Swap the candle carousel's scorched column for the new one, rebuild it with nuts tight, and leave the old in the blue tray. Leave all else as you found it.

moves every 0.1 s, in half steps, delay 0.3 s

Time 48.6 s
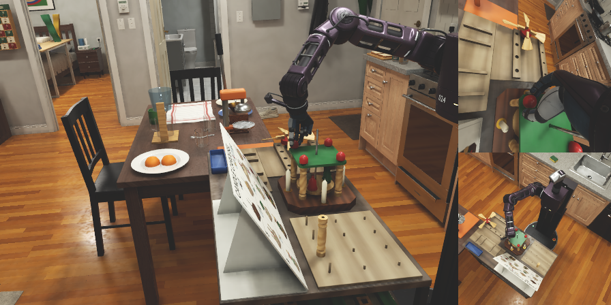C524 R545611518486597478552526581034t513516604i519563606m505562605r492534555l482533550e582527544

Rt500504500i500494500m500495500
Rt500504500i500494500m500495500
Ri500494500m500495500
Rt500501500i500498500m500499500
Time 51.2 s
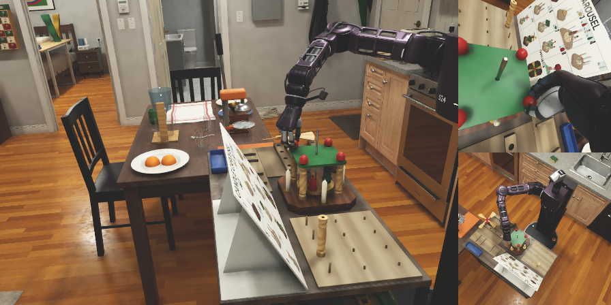C524 R545611518517596520438526426018t513523604i520553605m505555605r492534548l482535543e590540575

R506502500501372497500e475502450
R505502502501374497500e473480438
R505502502502372499500e477460432
R503500503502372499500e480456430
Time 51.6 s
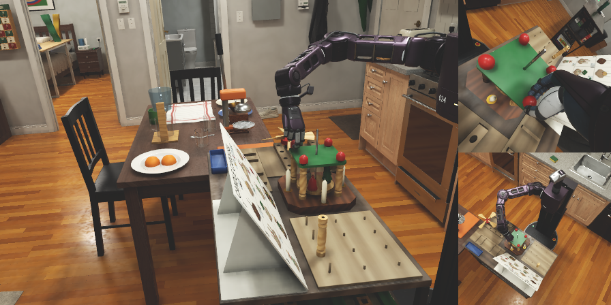C524 R545611518495597526516526405018t513523604i520553605m506555605r492535547l482535543e587547570

R502500504502374499500e485456431
R501500502502374499500e489454431
R499500503503386501500e494458444
R498500501503404501500e498472462
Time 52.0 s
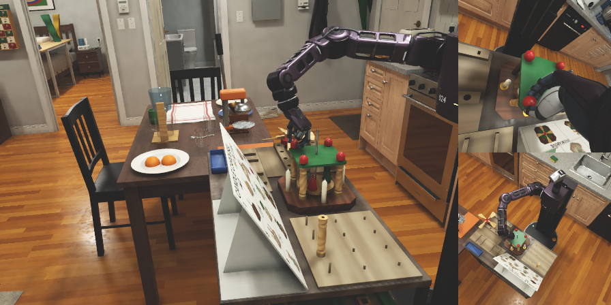C524 R545611518476597509589526462018t513523604i520553605m506554605r492535547l482535543e582540558

R500500500502436499500
R501500497502470499500
hold
hold
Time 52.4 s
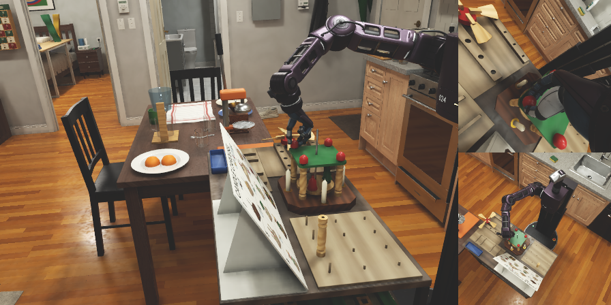C524 R545611518475596491592526529018t513523604i520553605m506554605r492535547l482535543e582532548

R502500495503516501500t499509498i499496499m500495499r500501500
R502502495503536501500t500503500i500499500m500499500r500501500
R501502493501570502500t500499500i500501500m500501500r500499500e498508505
R501502493500600500500t500496500i500503500m500503500r500499500
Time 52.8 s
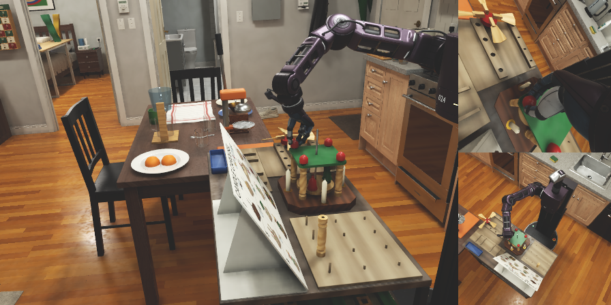C524 R545611518478597486584526548018t513523604i520553605m506554605r492535547l482535543e582532547

R501502493500618500500t500495500i500506500m500506500
R500500494500620500500t500493499i499509499m500507499r500500502l500500502e508522551
R500498496499618503500t500495500r500499505l500498504e511526565
R501500497499618503500t500498500i499503500m499502500r500499504l501497504e518524570
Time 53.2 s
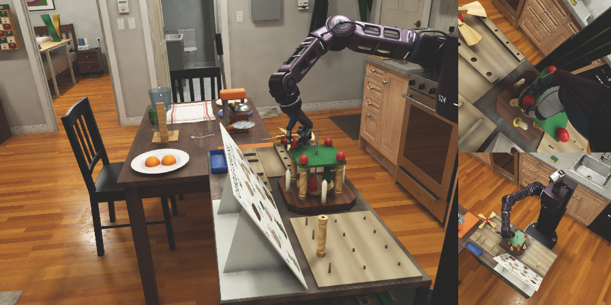C524 R545611518474597498596526508022t513521605i521555606m506556606r492535547l482535543e581533548

R500500496498618501500l501498504e519518563
R498498494498620501500t500501500r500500504l500500502e521512558
R497498497500618500500t500501500l500500502
R497498499500618500500e523486540
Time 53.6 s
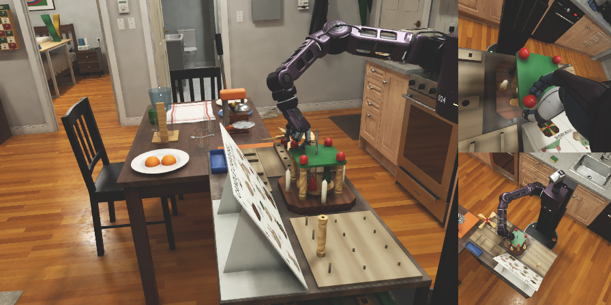C524 R545611518480596518571526434036t513515604i520563605m506563605r492534551l482533546e584538560

R499498498498618501500l500500501e522492539
R499500498499618503500l500500501e517486526
R500500500498616501500
R500498500498612501500e507464495
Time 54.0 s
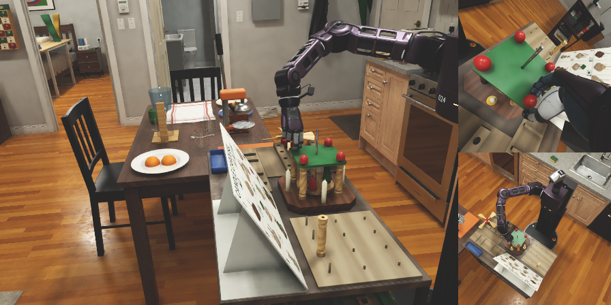C524 R544611518501596527499527404034t513516604i520562605m505562605r492534555l482533549e588537569

R500498500498612501500e503492501
R500498500500616500500e497530508
R499500503498620501500
R500500504499620503500
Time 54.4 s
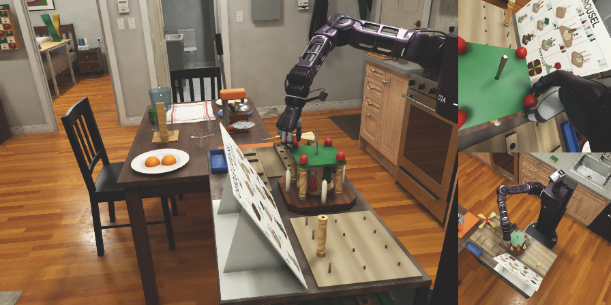C524 R545611518517597520436526428034t513516604i520562605m505562605r492534555l482533550e590532572

R501498502501620502500
R504498500500620500500e479490454
R504500500500620500500e480480446
R505500502500618500500e480470435
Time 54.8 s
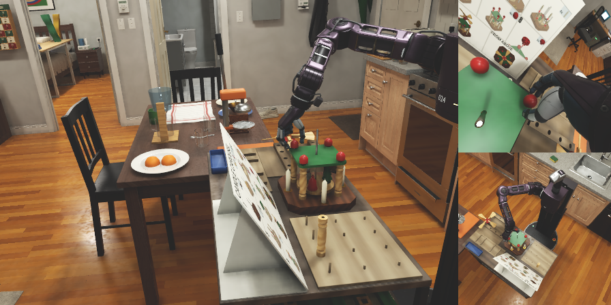C524 R545611519526596498404526506034t513516604i520562605m505562605r492534555l482533550e589536571

R507500501502620499500e483470431
R506500500502620499500e487470430
R506500500500618500500e489478435
R506498498501618502500e492488447
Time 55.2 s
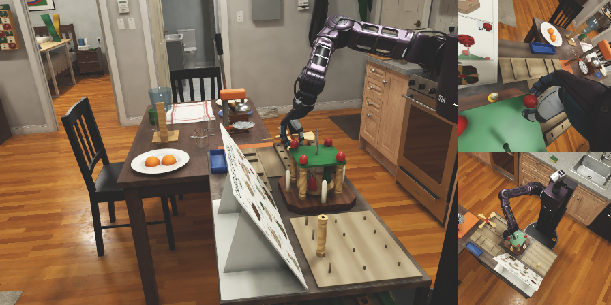C524 R545612518517596479439527575034t513516604i520562605m505562605r492534555l482533550e585533561

R506498498500602500500e493498462
R506500498500582500500e496498469
R506498498500552500500
hold
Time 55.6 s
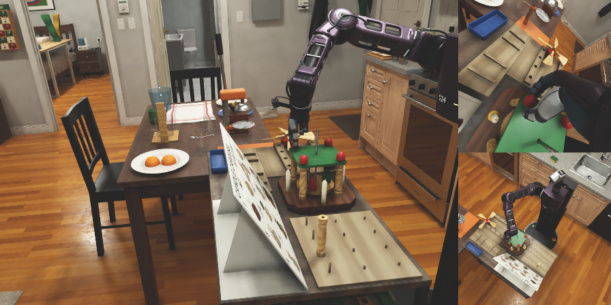C524 R545612518499596474506526596034t513516604i520562605m505562605r492534555l482533550e583528548

R503498497500504500500e500496494
hold
hold
hold
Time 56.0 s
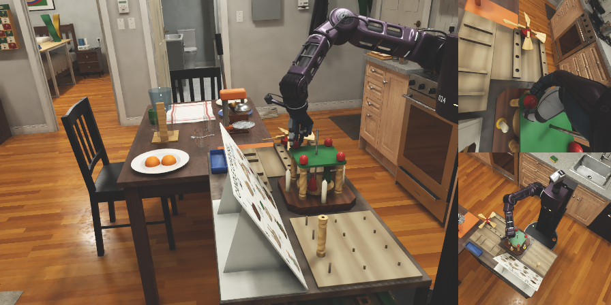C524 R545612518486597478552526581034t513516604i520562605m505562605r492534555l482533550e582528544

Rt500505500i500495500m500495500
hold
Rt500505500i500495500m500495500
Rt500504500i500495500m500494500
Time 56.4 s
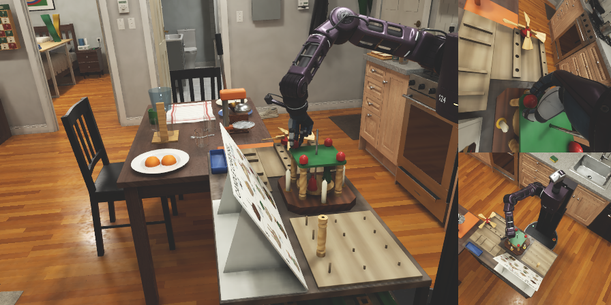C524 R545612518486597478552526581034t513516604i520562605m505562605r492534555l482533550e582527544

Rt500499500i500495500m500495500
Rt500501500i500499500m500499500
Rt500506499i500498499m500498499
Rt501512498i499497499m500497498r499500498l500500498
Rt501514496i499495498m500494497l501500498
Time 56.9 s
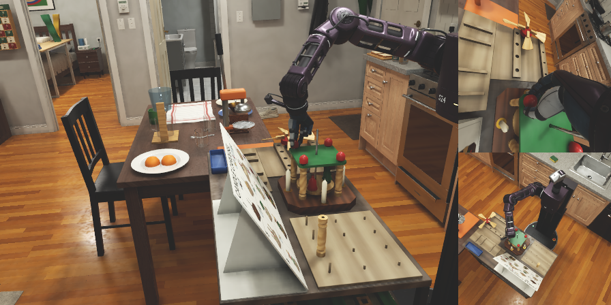C524 R545612518486597478552526581023t513520605i520556606m505556606r492534555l482533550e582527544

Rt501512497r500500497
Rt501512497i499493499m500493498l501501498
Ri499493499r500500498
R502498499500492500500r500500498l500500498
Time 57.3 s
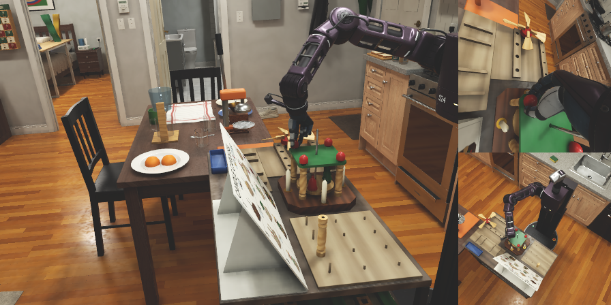C524 R545612518486597478552526581021t513522604i520556605m505556605r491534553l482533548e582527544

R502498499500470500500
R500498500500442500500r500500498l500500498
R499498498500412500500
R497498499500392500500e509480518
R498500496500384500500t500513497r500501498l500501498e511490537
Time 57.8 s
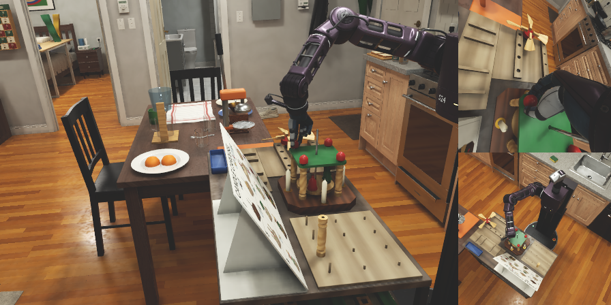C524 R545612518487597477548526584021t513522605i520555606m505555605r492534551l482533546e583527544

R498500496500382500500e510512561
R498500494500380500500e512528577
R500500494500382500500e513540581
R501500493500382500500t499513496r499501499l500501500e518546581
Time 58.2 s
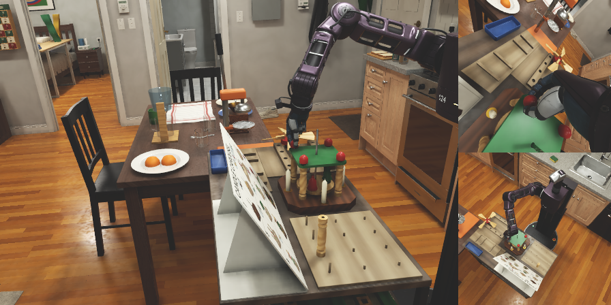C524 R545612519506597475480526594020t514522605i520554606m505555605r492534549l482534544e584524548

R501500493500382500500e519546572
R501500493500380500500
R503500492500382500500
R503500492499380498500e515514531
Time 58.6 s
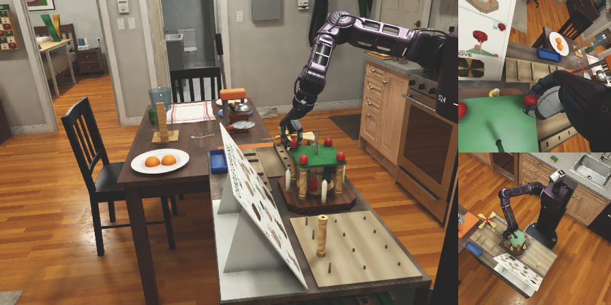C524 R545612518523597488416526548020t514522605i520555606m505555606r492535548l482535543e587531564

R504500494499380498500
R504500494500382500500
R505500496500382500500
R505500496500380500500
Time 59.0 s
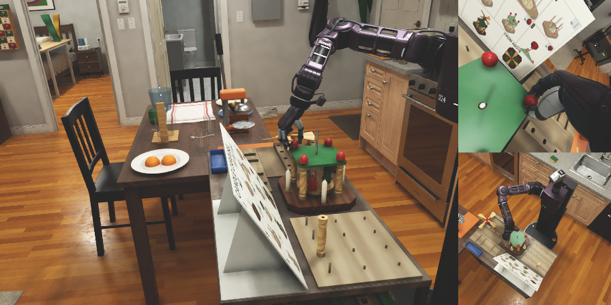C524 R544611518525597506406526479020t513522604i520555606m505555606r491536547l482535543e590536573

R507500497502378499500e488534487
R507500497502378499500e483526474
R506500498502380499500e479518463
R506500500500382500500
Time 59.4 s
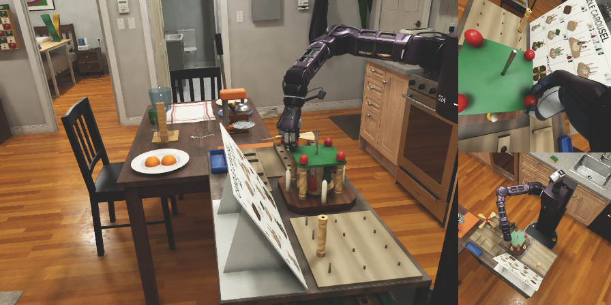C524 R545611518513597522451526417019t513523604i520554606m505555605r491536547l482535543e590543575

R506500500502380499500e476490447
R505500502502378499500e474468435
R503498501503378501500e479454433
R503498503503380501500e483460436
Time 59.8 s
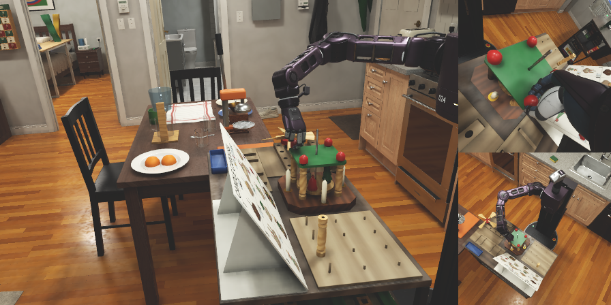C524 R545611518489597523539525411019t513523604i520554606m505555605r491536547l482535543e586547569

R503498503503386501500e489458440
R501498502502404499500e494462448
R501496502502424499500e497468460
R500494500503444501500t499511497i500495498r500501500
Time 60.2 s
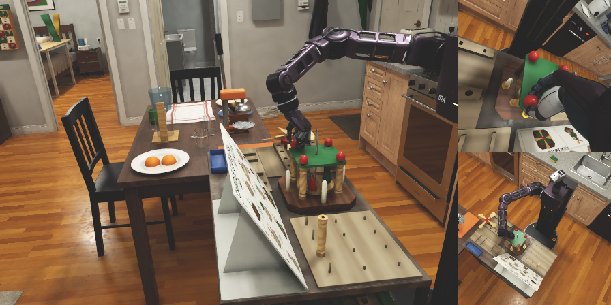C524 R545612518475597507592526470019t513523604i520554605m505555605r491536547l482535543e582540556

R500490500503456501500e501480482
R502488499503466501500e504480488
R502484499502472504500e504474488
R502482499501476502500e505476491
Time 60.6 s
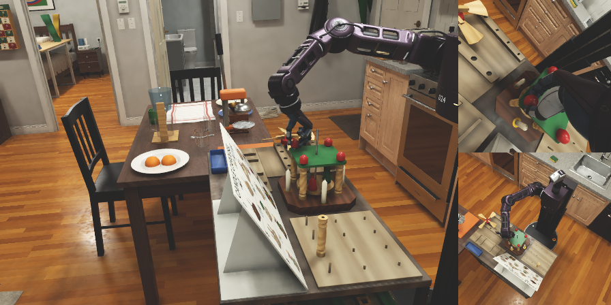C524 R545611518476597493594525523019t513523604i520554605m505555605r491536547l482535543e581534549

R500480500501482502500t500509498e503480492
R502480499502488499500t500508498i499496499e504484494
R502482499t500507499i499497500m500495498e504484494
hold
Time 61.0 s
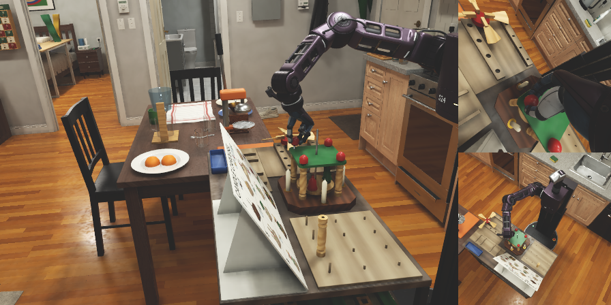C524 R545609518477597488587526543019t512524604i520554605m505555606r491536547l482535543e582530546

Ri499497499
Rt501508498
hold
hold
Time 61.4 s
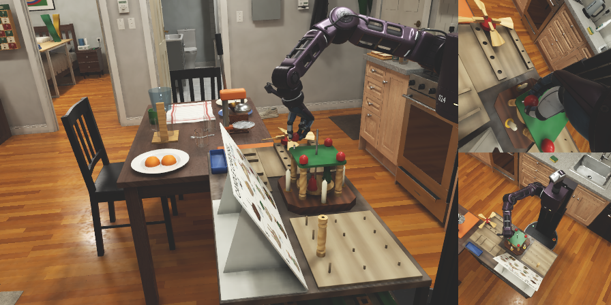C524 R545606518478597487584526547019t512523604i520554605m505555606r491536547l482535543e583527545

R496494495500520506500
R490488491500546511500
R481482486498576516500
R475478480498594520500e500506517
